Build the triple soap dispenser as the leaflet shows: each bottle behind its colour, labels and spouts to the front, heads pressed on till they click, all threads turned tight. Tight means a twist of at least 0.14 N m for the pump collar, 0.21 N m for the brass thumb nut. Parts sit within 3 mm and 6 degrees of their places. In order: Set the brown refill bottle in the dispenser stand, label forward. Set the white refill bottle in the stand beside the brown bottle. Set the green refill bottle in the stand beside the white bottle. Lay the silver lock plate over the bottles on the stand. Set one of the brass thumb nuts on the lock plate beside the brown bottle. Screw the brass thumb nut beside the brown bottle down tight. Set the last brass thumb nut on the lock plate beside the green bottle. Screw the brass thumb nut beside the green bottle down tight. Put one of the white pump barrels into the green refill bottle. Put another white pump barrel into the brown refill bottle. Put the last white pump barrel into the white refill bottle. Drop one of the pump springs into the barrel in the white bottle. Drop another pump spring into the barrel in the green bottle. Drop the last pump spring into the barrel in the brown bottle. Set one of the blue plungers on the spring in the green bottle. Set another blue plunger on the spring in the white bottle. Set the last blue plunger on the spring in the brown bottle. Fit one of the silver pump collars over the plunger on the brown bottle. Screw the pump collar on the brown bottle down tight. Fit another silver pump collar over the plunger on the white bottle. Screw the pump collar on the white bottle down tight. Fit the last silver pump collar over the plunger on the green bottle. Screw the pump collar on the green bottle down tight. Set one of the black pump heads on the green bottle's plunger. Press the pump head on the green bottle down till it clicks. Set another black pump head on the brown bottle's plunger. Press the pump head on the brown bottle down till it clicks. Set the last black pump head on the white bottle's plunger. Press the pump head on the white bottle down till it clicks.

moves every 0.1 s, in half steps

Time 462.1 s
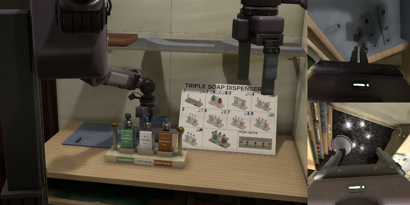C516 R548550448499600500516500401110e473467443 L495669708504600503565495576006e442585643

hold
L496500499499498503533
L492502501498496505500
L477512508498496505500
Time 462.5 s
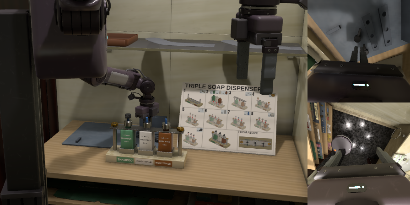C516 R548550448500600500516500401110e473467443 L494669708502600502564497577006e443585644

L464522513498496505500
L472516510
hold
L497498499
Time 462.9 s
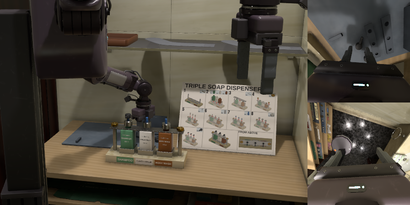C516 R548550448500600500516500401110e473467443 L489672710500600500563500578039e442584646

hold
hold
hold
hold
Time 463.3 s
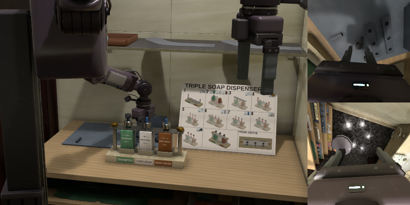C516 R548550448500600500516500401110e473467443 L489672710500600501563500578039e442584646

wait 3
L499498498
hold
L499498498
hold
hold
L497514499
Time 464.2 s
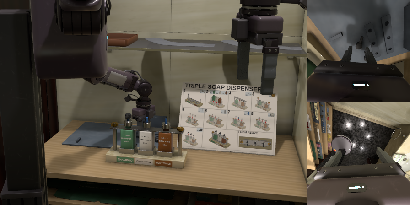C516 R548550448500600500516500401110e473467443 L489672710500600501563500578039e442584646

L496528501500498500500
L497530503
L496526501
L496514499
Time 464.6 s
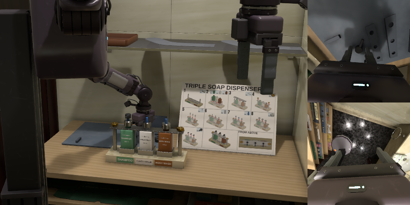C516 R548550448500600500516500401110e473467443 L489679710499600500562500578039e444582648

hold
L497498499
L497500499500500500480
hold
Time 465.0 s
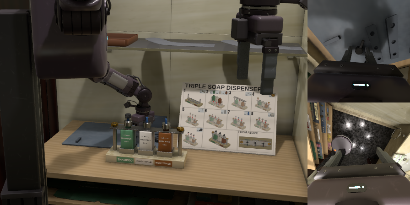C516 R548550448500600500516500401110e473467443 L488679710500600500562500578039e445582648

L500498500
hold
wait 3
L497498499500500500496
hold
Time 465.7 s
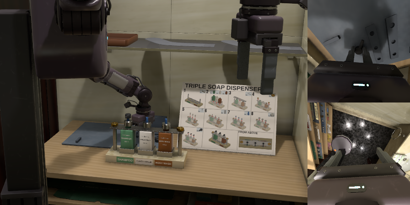C516 R548550448500600500516500401110e473467443 L489679710499600500562500578023e445582648

hold
L502482495499494498500
L505466490499488498500
L506460483502480499500
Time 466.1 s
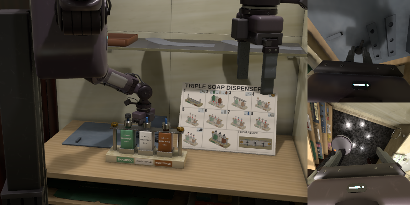C516 R548550448500600500516500401110e473467443 L490675709500600501557499582023e443584646

L506462476502472499500
L507466474499468498500
L509470473499464498500
L512472474502464499500
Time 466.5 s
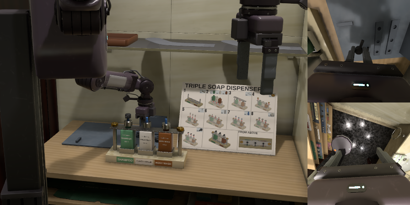C516 R548550447500600500516500401110e473467443 L492667703501600501534498594023e442588637

L512474474502466499500
L509476473499466498500
L509476473499464498500
L511478472501464497500
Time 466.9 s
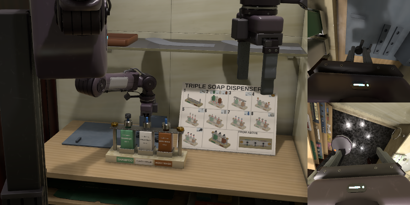C516 R548550447500600500516500401110e473467443 L495662697502600502507498600023e444592628

L511478472501464497500
L509478473500466500500
L510478475499466498500
L512480474501466497500
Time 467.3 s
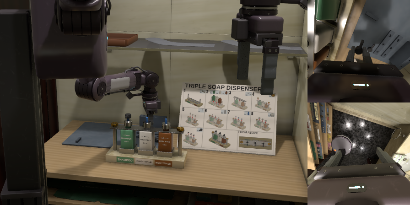C516 R548550447500600500516500401110e473467443 L497657691502600503479497598023e445594620

L512480474501464497500
L509480473499464498500
L509478473499466498500
L509478473499466498500
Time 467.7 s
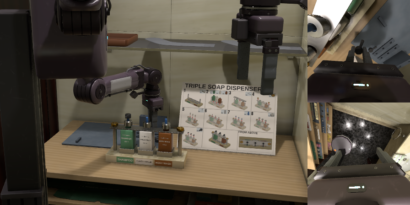C516 R548550447500600500516500401110e473467443 L500652685503600504453497588023e445595613

L510480475499466498500
L510480475499464498500
L509478473499464498500
L509478473499466498500
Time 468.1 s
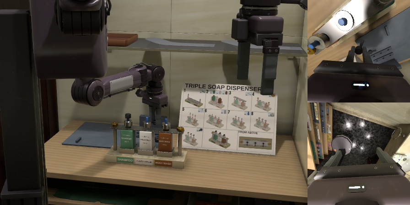C516 R548550447500600500516500401110e473467443 L503648679503600505431499572023e444595608

L509478473497466499500
L509478473497464499500
L510476475497464499500
L510476475497466499500
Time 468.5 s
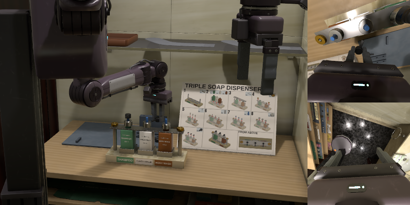C516 R548550447500600500516500401110e473467443 L506643673503600504414500550023e443595606

L509476473497466499500
L509474473496466501500
L509474473496464501500
L509474473496464501500
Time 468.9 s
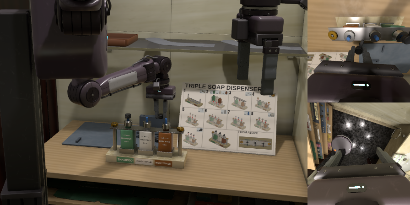C516 R548550447500600500516500401110e473467443 L508637667501600502403501525023e441595605

L507474474496466501500
L508476476498468501500
L508478476498470501500
L506482481496476501500
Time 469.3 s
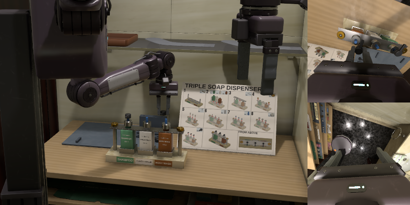C516 R548550447500600500516500401110e473467443 L510632661500600501400500501023e440595606

L502486489498484501500
L501492496500492500500
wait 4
L499500503
hold
L497500503
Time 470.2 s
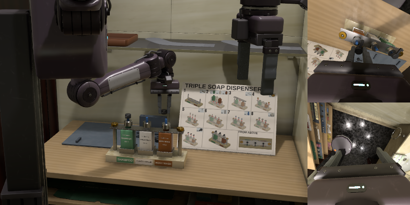C516 R548550447500600500516500401110e473467443 L511630660499600500400499495023e440595607

hold
hold
hold
L505510492497500499500
L511520483
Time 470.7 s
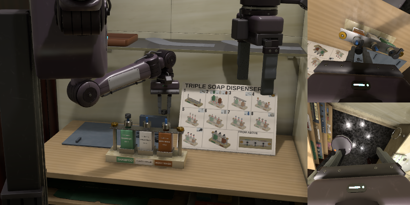C516 R548550447500600500516500401110e473467443 L512631659500600500400500495023e441595607

L509520484499502498500
L502518493
L499516498
L498514501
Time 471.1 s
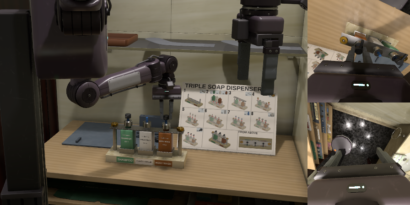C516 R548550447500600500516500401110e473467443 L513636657501600499400500496023e440595606

hold
L496502501
hold
hold
L496502501498500501510
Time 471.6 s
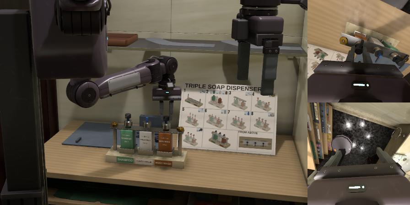C516 R548550447500600500516500401110e473467443 L513636657501600499400501496023e440595605

L496502501498500501509
hold
hold
hold
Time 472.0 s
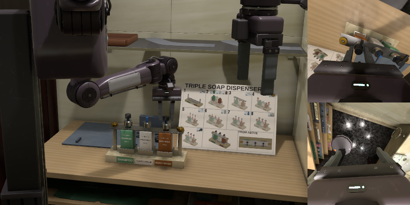C516 R548550447500600500516500401110e473467443 L513637657500600499400500496032e440595605

hold
L498494501
L499484503502500499500
L499480503
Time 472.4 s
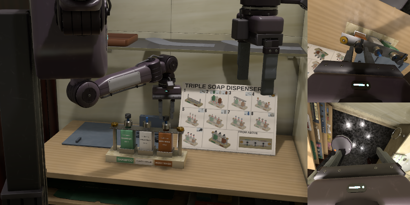C516 R548550447500600500516500401110e473467443 L513635657500600500400500496032e440595606

L498480501501500502500
L498484501
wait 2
L497500503500500500476
hold
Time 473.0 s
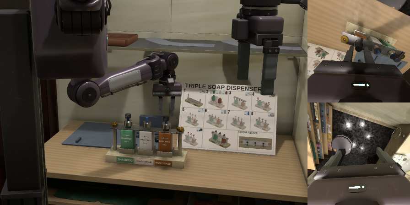C516 R548550447500600500516500401110e473467443 L513632657499600500400499496032e440595607

hold
hold
hold
hold
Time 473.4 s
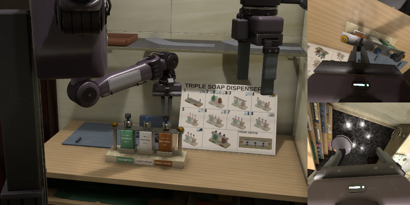C516 R548550447500600500516500401110e473467443 L513632657499600500400499496006e440595607

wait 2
L498500501
L498504501
L498508501
L498506501
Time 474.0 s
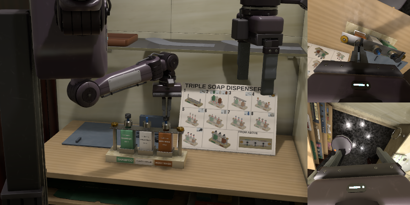C516 R548550447500600500516500401110e473467443 L513633657499600500400499496006e440595607

hold
hold
L498512501
L496518501
L496526501
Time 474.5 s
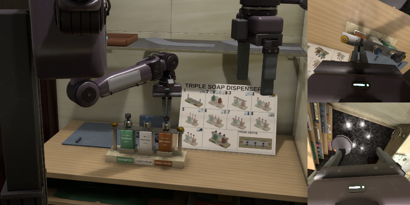C516 R548550447500600500516500401110e473467443 L513633657500600500400500496006e440595607

L496534501
L496534501
L496532501
L496520501
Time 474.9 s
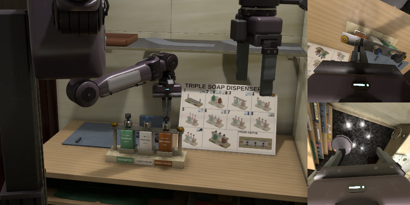C516 R548551447500600500516500401110e474467443 L513633657500600501400500496006e441595607

L496506501
L496504501
hold
hold
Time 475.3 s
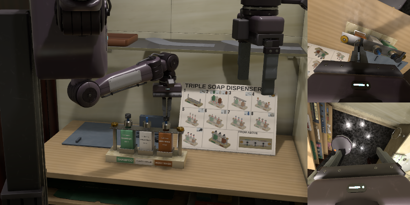C516 R548550447500600500516500401110e473467443 L513633657499600500400499496006e440595607

hold
L497492503500502500500
L496480508500504500500
L496484518501512497500
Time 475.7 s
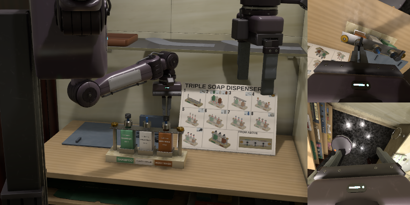C516 R548550447500600500516500401110e473467443 L513631658499600500400499498006e441595607

L495496527501520497504
L494512536502528499500
L492524543502532499509
L492530548502534499500
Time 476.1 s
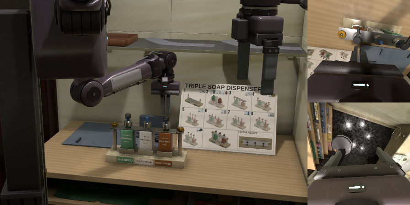C516 R548550447500600500516500401110e473467443 L512633665501600501402500518014e444595608

L493534545502534499505
L493536545502534499500
L493538545502534499505
L492538543502534499500
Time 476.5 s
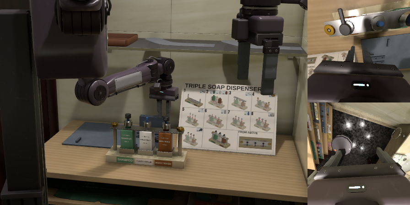C516 R548550447500600500516500401110e473467443 L511641676501600502410500543024e447595610

L492536541502534499505
L490536542503534501500
L490536542501534502503
L492536541500534500500
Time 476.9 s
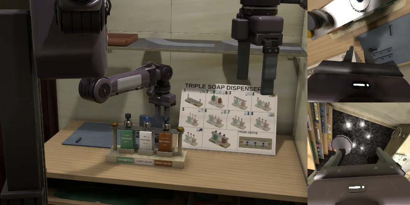C516 R548550447500600500516500401110e473467443 L509650685501600502425499566032e449594616

L492536541500534500500
L492536541500534500500
L491534539500534500500
L493534539501534502500
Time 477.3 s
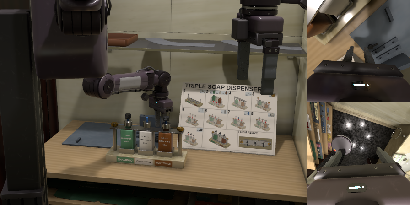C516 R548550447500600500516500401110e473467443 L508658694501600502445499584032e451592624

L493534539499534503500
L491536539498534501500
L491534539500534500500
L492532537500532500500
